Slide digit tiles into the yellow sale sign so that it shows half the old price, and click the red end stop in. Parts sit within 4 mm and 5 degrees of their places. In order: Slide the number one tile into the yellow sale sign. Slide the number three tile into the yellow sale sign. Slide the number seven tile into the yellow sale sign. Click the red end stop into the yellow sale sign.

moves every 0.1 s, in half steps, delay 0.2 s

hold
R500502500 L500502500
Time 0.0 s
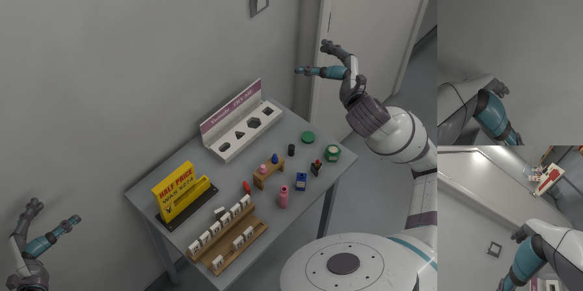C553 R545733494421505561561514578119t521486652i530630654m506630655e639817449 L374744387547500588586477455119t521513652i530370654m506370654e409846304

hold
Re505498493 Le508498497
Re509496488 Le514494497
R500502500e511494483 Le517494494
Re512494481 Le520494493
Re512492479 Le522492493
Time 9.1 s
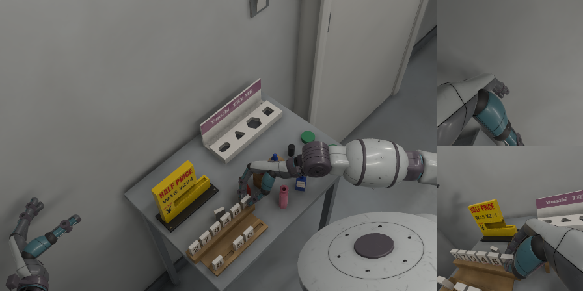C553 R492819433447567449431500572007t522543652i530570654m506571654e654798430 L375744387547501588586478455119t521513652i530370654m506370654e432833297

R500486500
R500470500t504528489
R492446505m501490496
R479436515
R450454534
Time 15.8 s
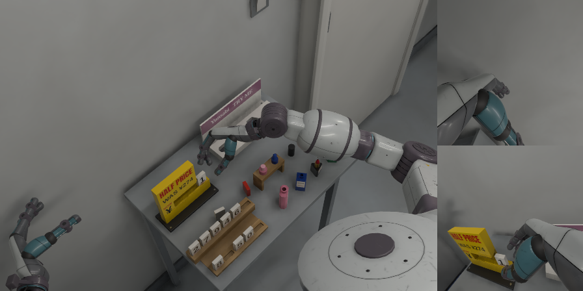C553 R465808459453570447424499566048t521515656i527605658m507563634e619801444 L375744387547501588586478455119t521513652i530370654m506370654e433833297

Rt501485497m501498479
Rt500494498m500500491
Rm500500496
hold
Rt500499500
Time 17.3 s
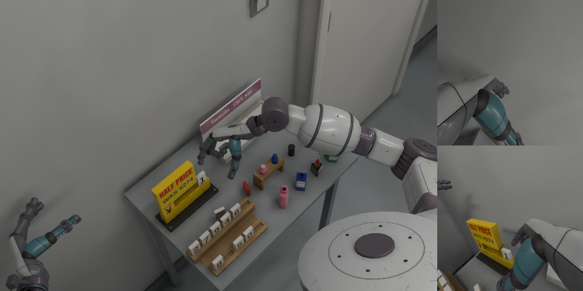C553 R470805453466575443411494545055t522505653i522607655m508554593e619798446 L375744387547501588586478455119t521513652i530370654m506370654e433833297

R521482474511464498500t500510500i500489500
R519486473511464498500t500510500i500495500
R516488474511464498500t500503500i500499500
R513494473511464498500t500505499i501492499m500500499
R507500471511466498500t500499500i500499500m500500501
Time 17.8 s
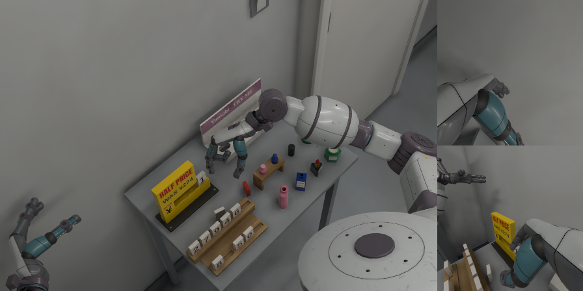C553 R477801447485582445401490513035t522519653i522595655m508554593e615794449 L375744387547501588586478455119t521513652i530370654m506370654e433833297

R501504470511466498500t500502500i500499500m500500501
R497510469511464498500t500503500i500499500
R491518469511464498500t501514498i502487498m500500497
R483530467511464498500t500501500i500501500m500500499
R475538465511466498500t499501500i499502500
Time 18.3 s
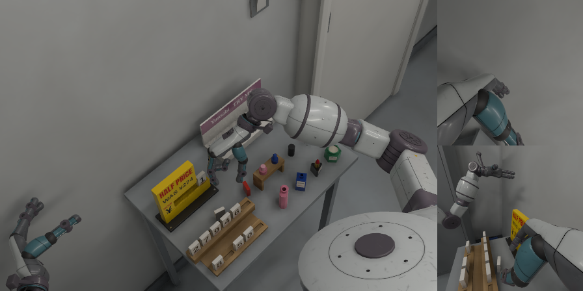C553 R477804438503589454403492478021t522528652i523585654m508554592e606794450 L375744387547501588586478455119t521513652i530370654m506370654e433833297

R466546465511468498500t499496501i498507501m500500502
R464550467511470498500
R469542475509478499500e451502500
R481528484507484498500i500501500
R492512493
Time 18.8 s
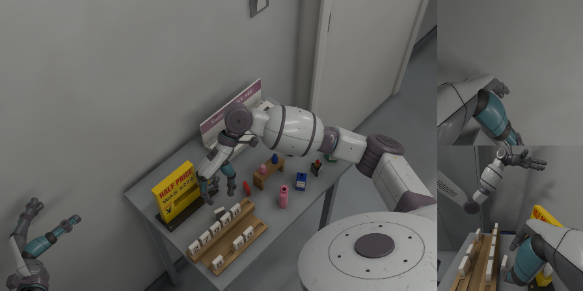C553 R470815431514592464411496454028t521524653i522592655m509554593e591796450 L374744387547501588586477455119t521513652i530370654m506370654e433833297

hold
R500500500
hold
hold
hold
hold
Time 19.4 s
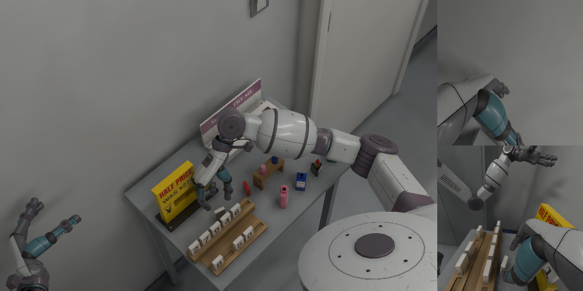C553 R469816430516593466413497451029t521524653i522592655m509554593e589796450 L375744387547501588586478455119t521513652i530370654m506370654e433833297

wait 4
R499508497
R500518496500498500500
R501530492
R504534491
R504532491
R502522494
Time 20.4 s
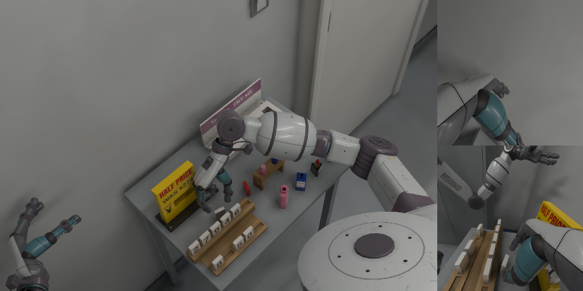C553 R469822429516593466413497451029t521524653i522592655m509554593e590799449 L375744387547501588586477455119t521513652i530370654m506370654e433833297

R501512496
hold
hold
hold
Rt500504500i500497500
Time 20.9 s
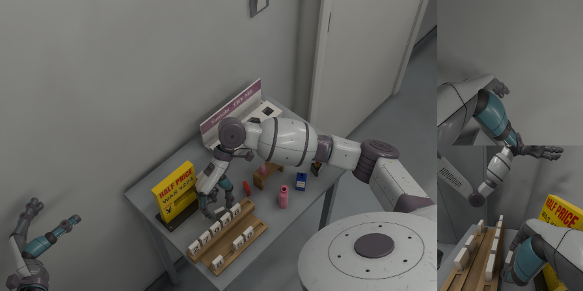C553 R470825428516593466413497451029t521524653i522592655m509554593e590800448 L375744387547501588586478455119t521513652i530370654m506370654e433833297

Rt500508500i500493500
Rt500510500i501491500
Rt500506500i501490500
Rt500503499i500497499m500500499
Rt501507498i501493498m500500496
Rt501513497i501489497
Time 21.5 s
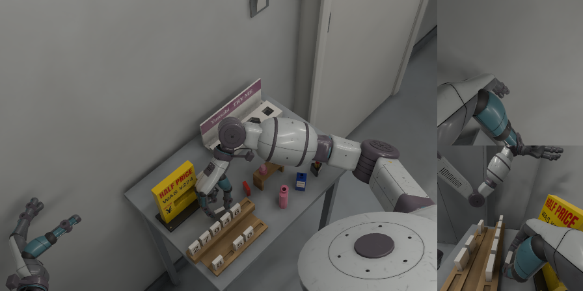C553 R470824428516593466413497451017t521532653i523584655m509554593e590800448 L375744387547501588586478455119t521513652i530370654m506370654e433833297

Rt501513497m500500496
R500492500t501513497i502488497m500500496
R500478500m500500496
R501458503500502500500m500500496
R503438503500506500500m500500496
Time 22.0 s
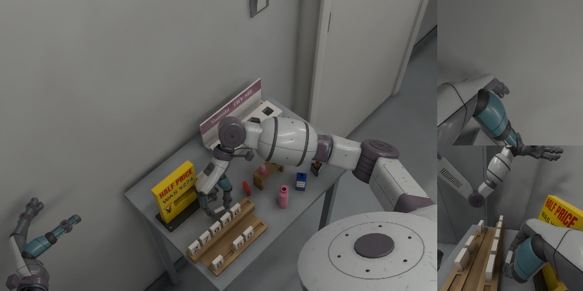C553 R470822428516593466413497451014t521534653i523583654m509554586e590799448 L375744387547501588586478455119t521513652i530370654m506370654e433833297

R505442508500516500500
R511468515499528502500m500500496
R516494519499536502500
R516504519500538500500
R514502518500538500500t502513497m500501498e559496497
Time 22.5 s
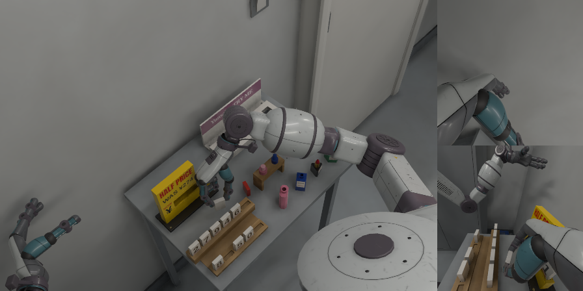C553 R471813431509593464406496467014t521534653i523583654m509554580e597796450 L374744387547500588586477455119t521513652i530370654m506370654e433833297

R514504518499538502500 L498500499
R515502521499538502500
R516504519500538500500
R516504519502538501500
R514504518502538501500
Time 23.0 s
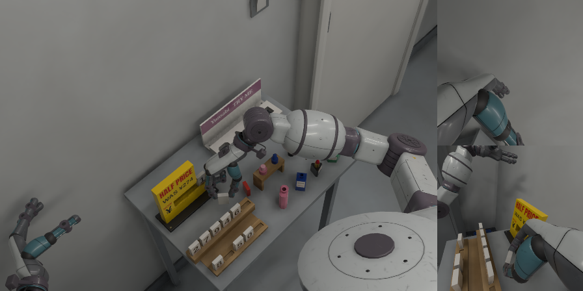C553 R475813436495593462400497505015t521534653i523583654m509555578e611796449 L374744387547501588586478455119t521513652i530370654m506370654e433833297

R512504518500538500500
R510502519499540502500
R510504519502540501500
R508504518502538501500
R506502517502538501500
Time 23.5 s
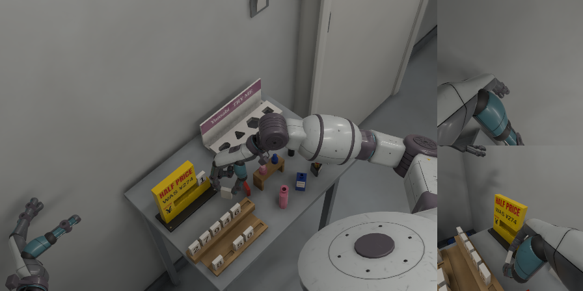C553 R477814441483593466407497537015t521534653i523583654m509555578e621796446 L374744387547500588586478455119t521513652i530370654m506370654e433833297

R506504517500538500500
R504504519502538501500
R502504518502538501500
R499504519502538501500
R497502518500538500500e484514496
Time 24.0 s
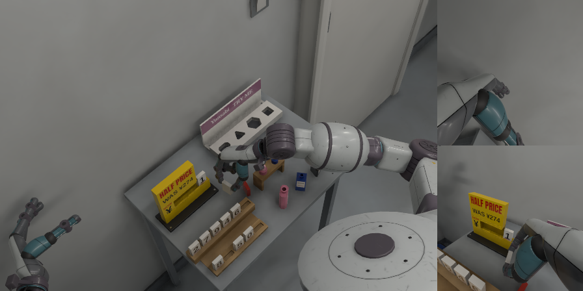C553 R478815446472592474425496566015t521534653i523583654m509555578e624799444 L374744387547501588586478455119t521513652i530370654m506370654e433833297

R495504518501538498500e477514498
R495504519501538498500e471520497
R493504519503538499500e465524495
R493504517503538499500e461524496
R493502517503538499500e457522496
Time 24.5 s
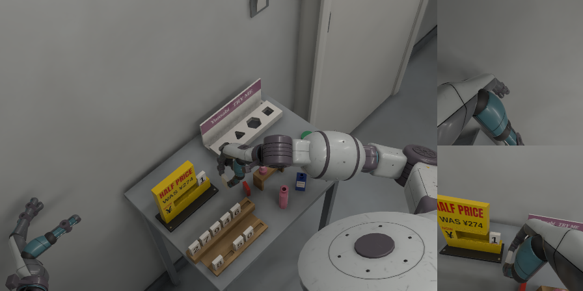C553 R477816452465592484452497588015t521534653i523583654m509555578e619804442 L374744387547501588586477455119t521513652i530370654m506370654e432833297

R493504519501540498500e453522495
R493504519501540498500e450520496
R491504518501538498500e448518495
R492516514501532498500e455520493
R494530510501524498500e472520489
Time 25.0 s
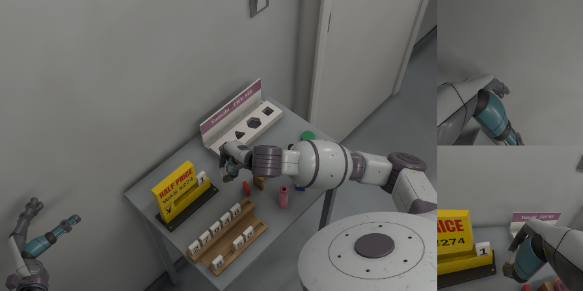C553 R475817457461592497485497599015t521534653i523583654m509555578e608810441 L374744387547501588586477455119t521513652i530370654m506370654e433833297

R496542505501514498500
R499536502
R500524500
Rt503513497
hold
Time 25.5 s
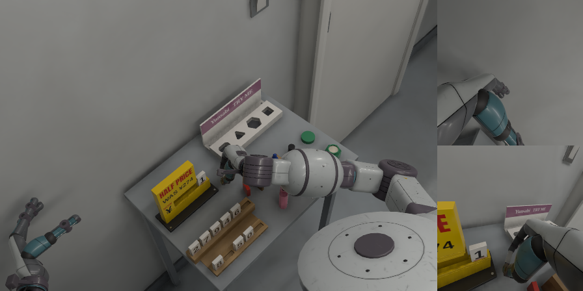C553 R474824459462592502497496600015t521534653i523583654m509555578e605814438 L375744387547501588586478455119t521513652i530370654m506370654e433833297

hold
hold
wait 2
R501500498499502497500
R501500496
R501502496499502497500
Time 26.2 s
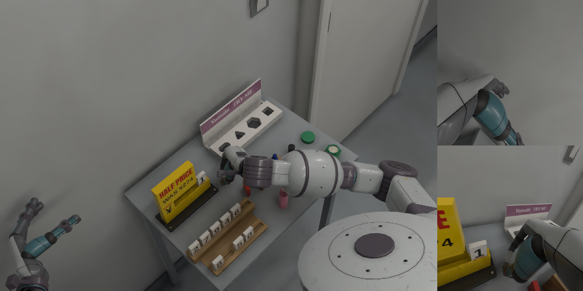C553 R474824459463593502497497600015t522534653i523583654m509555578e604814438 L375744387547501588586478455119t521513652i530370654m506370654e433833297

R503506497498502499500
hold
hold
hold
Rt501509498i501491498
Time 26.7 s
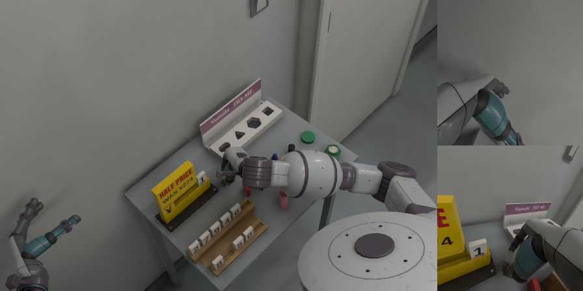C553 R475825458463593502499498600015t523534653i523583654m509555578e604814438 L374744387547501588586478455119t521513652i530370654m506370654e433833297

Rt500503499i500497499
Rt500499500i500501500
hold
Rt500499500i500501500
Rt500499500
Rt500497500i500503500
Rt500491500i499507500m500499504
Ri499507500m500500507
Rt499494500m500501509
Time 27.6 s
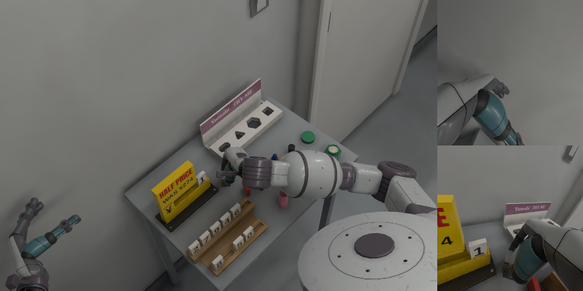C553 R475825458463593502499498600023t522529653i523588654m509555579e604814438 L374744387547501588586478455119t521513652i530370654m506370654e433833297

Rm500500508
Rm500499506
Rm500499504
Rm500500503
hold
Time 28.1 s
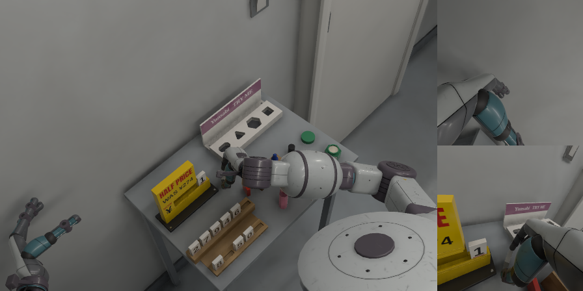C553 R475825458463593502499498600030t522523653i522593654m509554592e604814438 L374744387547501588586478455119t521513652i530370654m506370654e433833297

hold
R504484500
R509468499
R510458502497492501500e511478515
R511460504497486503500e524474516
R508472507496484505500
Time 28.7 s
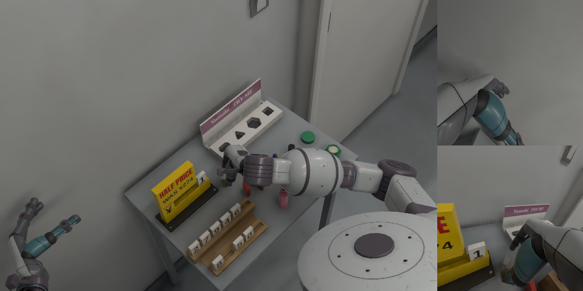C553 R476820458463593500497498600031t522523653i522593654m509555593e605812439 L374744387547500588586478455119t521513652i530370654m506370654e433833297

R504490506496486505500
hold
hold
hold
Rt500499501i500502501m500500501
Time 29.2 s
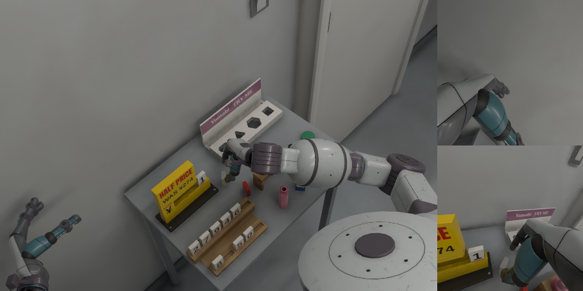C553 R477816459461592495488500599031t522523653i522593654m509555593e609810440 L375744387547501588586478455119t521513652i530370654m506370654e433833297

Rt500491502i501511502m499501514
Rt500479502i502519502m498512538
Rt500472499i505529499m497547555
Rt500476497i503524497m498571543
Rt500484497i506515497m499560520
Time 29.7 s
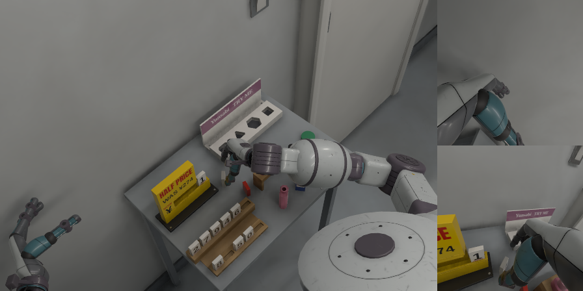C553 R477816459461592495488500599069t521503655i524615656m507569634e610810440 L375744387547501588586478455119t521513652i530370654m506370654e433833297

Rm500530503
Rm500510500
Rt500499500
hold
hold
hold
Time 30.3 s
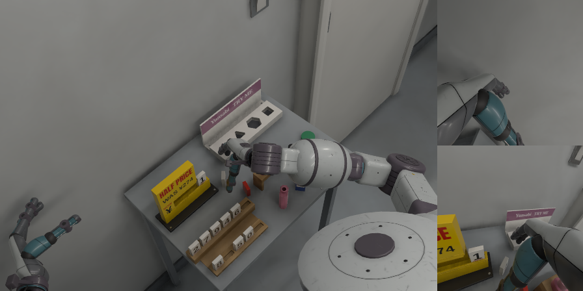C553 R477816459461592495488500599119t521486652i530630653m505630655e610810440 L374744387547501588586478455119t521513652i530370654m506370654e433833297

R499500502497494501500t500503501i500493501m500497500
R498500506497488503500t500506501i500489501m500494499
R500502511494480504500t500509501i500488500m500491499
R499502513492472505500t500510500i500490500m500490500
R499500513490466509500t500510500i500490500m500489500
R499500514489464511500t500511500i500490500m500489500
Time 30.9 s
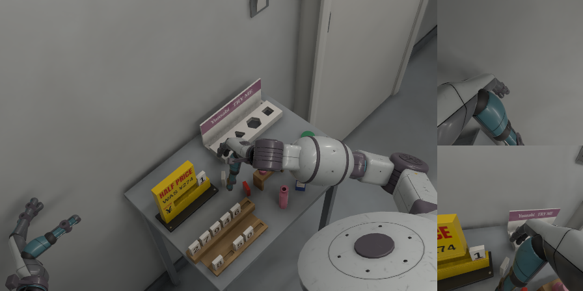C553 R477817460460591488477503597104t522494653i530616654m505622654e614808441 L374744387547501588586478455119t521513652i530370654m506370654e433833297

R499500514489462511500t500511500i500489500m500489500
R499502514489462511500t500511500i500490500m500489500
R497502514487464510500t500511500i500489500m500489500
R496502516487464510500t500511500i500489500m500489500
R496500516489464511500t500511500i500489500m500489500
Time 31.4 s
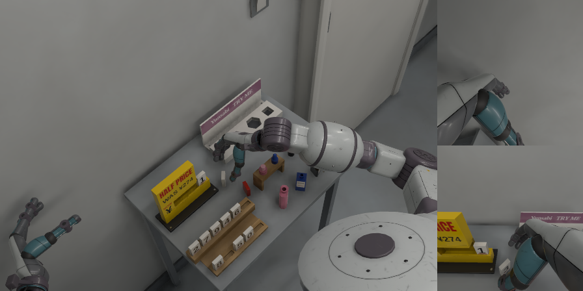C553 R476817463461586467446508584070t521511653i530600654m506604654e621804442 L374744387547501588586478455119t521513652i530370654m506370654e433833297

R496500516489464511500t500509500i500489500m500489500
R495500513489464511500t500509500i500490500m500490500
R495500513489464511500t500509500i500495500m500490500
R494502515487464510500t500510500i500497500m500495500
R495502513487464510500t500503500m500496500
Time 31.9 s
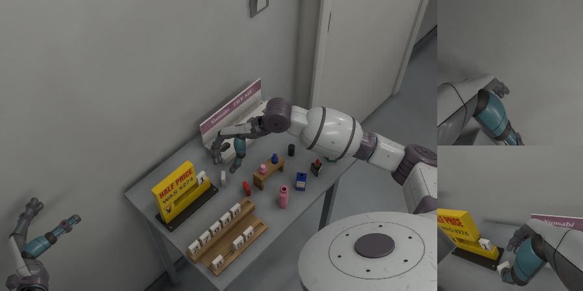C553 R475816465468578447421509561038t521527653i530583655m506587654e618803443 L375744387547501588586478455119t521513652i530370654m506370654e433833297

R493502512490462509500t500504500
R493500512490464509500i500498500
R493502512488464508500t500501500i500500501
R493502512488464508500t500501500i500501500
R493502512491464507500i500501500
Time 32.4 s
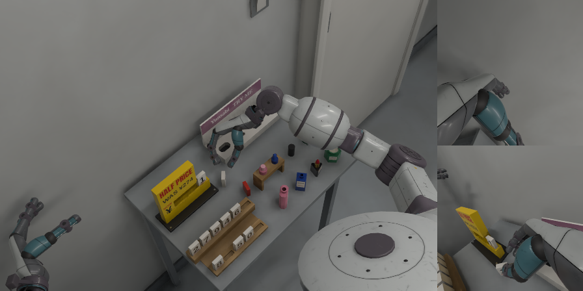C553 R474817468482570431405506531026t522534653i530580655m506581654e604804445 L374744387547501588586478455119t521513652i530370654m506370654e433833297

R494500510493468508500
R495500507493476506500
R496500505495484502500
hold
R500500500500496500500
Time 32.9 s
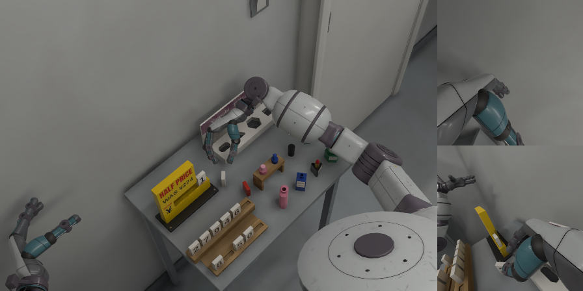C553 R474817470497563423400500504027t522535653i530582655m506581654e589802447 L374744387547501588586477455119t521513652i530370654m506370654e433833297

hold
hold
hold
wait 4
R499512491500502500500
R499524480500504500500e520514493
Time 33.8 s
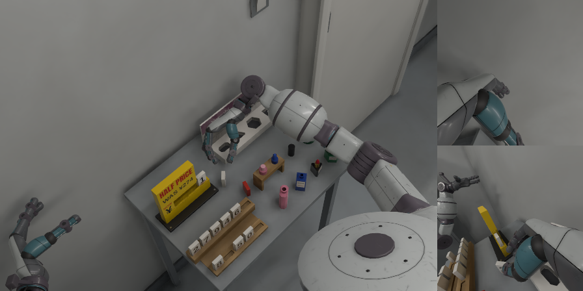C553 R474817471499563423400500501027t522535653i530582655m506581654e588802447 L374744387547501588586478455119t521513652i530370654m506370654e433833297

R501536470
R500536468
R500536468
R499528474
R499516485
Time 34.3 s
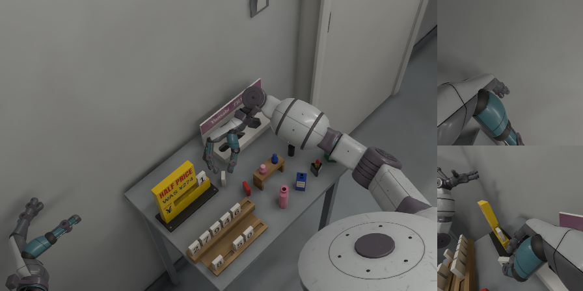C553 R473825463498563423400500503027t522535653i530582655m506581654e592807444 L375744387547501588586478455119t521513652i530370654m506370654e433833297

R500506494
hold
hold
R501500498t500502500i500497500m500499500
R501500496t500505500i500494500m500495500
Rt500505500i500494500
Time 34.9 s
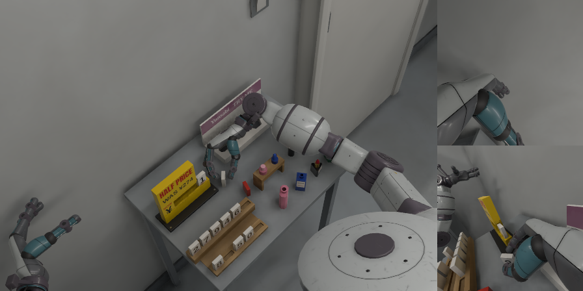C553 R473827461497563423400500503026t522535653i530581655m506581654e593808443 L374744387547501588586478455119t521513652i530370654m506370654e433833297

Rt500505500i500494500m500495500
Rt500505500i500494500m500495500
R498498499t499505500i500494500m500495500
R498486499t499505500i500493500m500495500
R500468500t500501499i500497499m500499500
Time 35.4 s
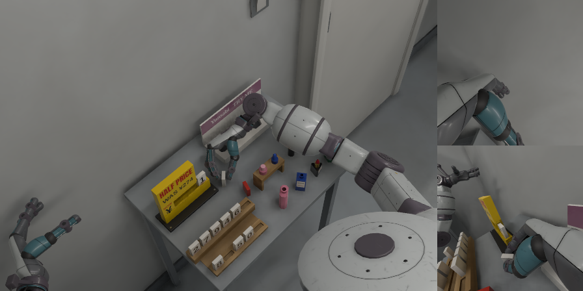C553 R473827461497563423400500503010t522542654i530572655m506573655e593809443 L374744387547501588586478455119t521513652i530370654m506370654e433833297

R499444502500506500500t501513496i500491496m500497498
R499432502500512500500t503525491i499485493m501494496
R497446503500524500500t504533486i499480491m501490495
R495474502500534500500t504531487e555504496
R495492502499538502500e563510488
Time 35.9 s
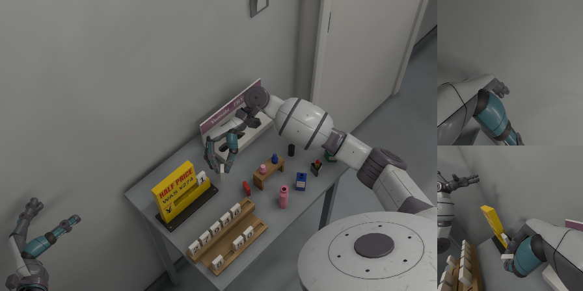C553 R473814461491564423401500512006t521544653i530570655m506572654e597806444 L374744387547500588586478455119t521513652i530370654m506370654e433833297

R497494503501540503500
R495494502501540503500
R495496502499540502500
R493494502499540502500
R493494502501540503500
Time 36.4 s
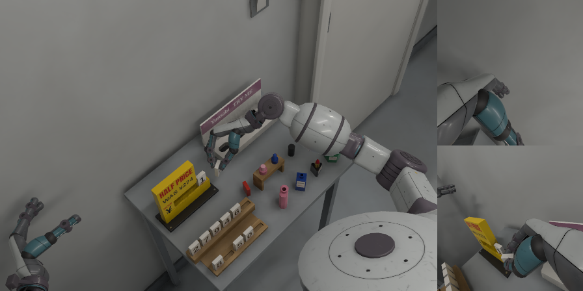C553 R470812462465563431411500545006t521544653i531570655m506572654e612808441 L375744387547501588586478455119t521513652i530370654m506370654e433833297

R494496500501540503500
R494496500499536502500
R496498500500528500500
R496498500502518501500
hold
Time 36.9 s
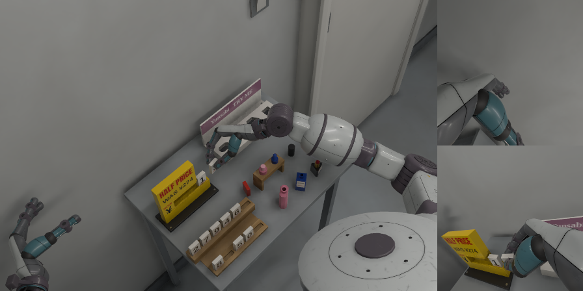C553 R468810464444563446430499571006t521544653i531570655m506572654e621809438 L375744387547500588586478455119t521513652i530370654m506370654e433833297

hold
R500500500500502500500
hold
R500500500500500500500
Rt505530487i498479491
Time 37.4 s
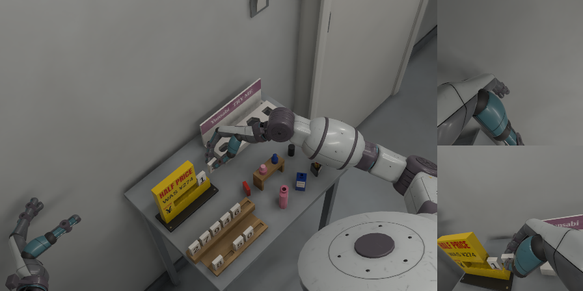C553 R467810464442563449433498574006t521544653i531570655m506572654e622810437 L374744387547501588586478455119t521513652i530370654m506370654e433833297

hold
hold
hold
R493504491496504499500
R485508483493506497500
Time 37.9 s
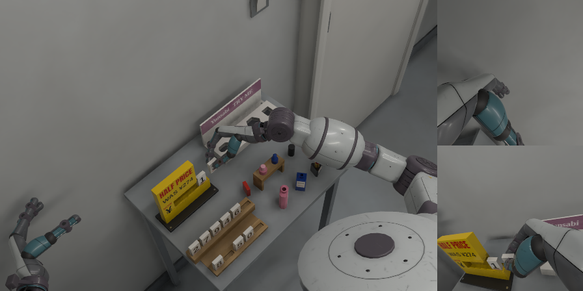C553 R467810464442563449433498574006t521545653i527570655m506571654e622810437 L374744387547501588586478455119t521513652i530370654m506370654e433833297

R477508476493506495500
R475504475497504497500
R474502473
R474502473
R477500476e482504502
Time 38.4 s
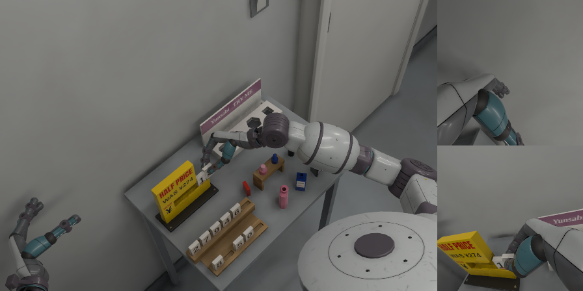C553 R462812458441563448436503577006t521545653i527570655m506571654e617813437 L374744387547501588586478455119t521513652i530370654m506370654e433833297

R481500482
R487500489
R492502493
R497504497
R500508500
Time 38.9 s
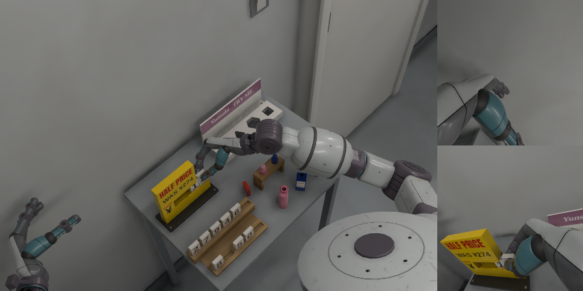C553 R457812454441563448436503577006t521545653i527570655m506571654e613814437 L374744387547501588586478455119t521513652i530370654m506370654e433833297

R501508503
R499510502
R500512500
R500514500
Rt504529488i502477490
